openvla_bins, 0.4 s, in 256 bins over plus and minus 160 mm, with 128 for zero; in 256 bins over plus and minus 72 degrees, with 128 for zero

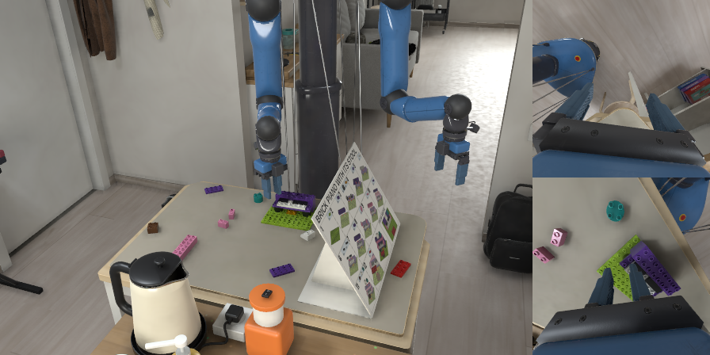R 20 47 1653, 6 87 49, 80 -34 50, 30. L 574 -13 1621, 6 87 48, 33 44 -83, 94. Base. Camera 938, -6 -87 -49

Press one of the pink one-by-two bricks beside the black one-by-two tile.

50 152 133 131 175 155 82 128 128 128 128 128 128 255 128 128 128
